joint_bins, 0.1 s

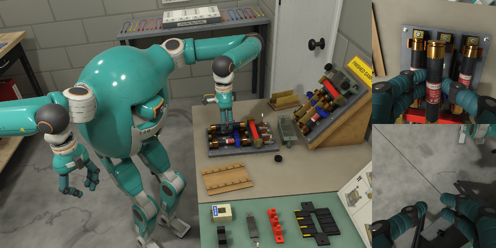R joints 105 121 -65 125 116 -95 -60, 330 -405 173, 0 0 -100, -5 100 0, 17, tips 0 -17 145, 12 16 146, -12 16 147. L joints 99 65 -58 125 95 -94 40, 412 130 86, 5 -5 -100, -73 68 -7, 14, tips 0 16 145, 12 -15 146, -12 -15 146. Torso joints 408. Base. Camera 964 -596 772, -59 56 -59, 74 66 -11

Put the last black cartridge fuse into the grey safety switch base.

128 128 128 128 128 128 128 33 128 128 128 128 128 128 128 128 128 126 130 128 129 128 129 124 1 128 128 128 128 128 128 128 128 128 128 128 128 128
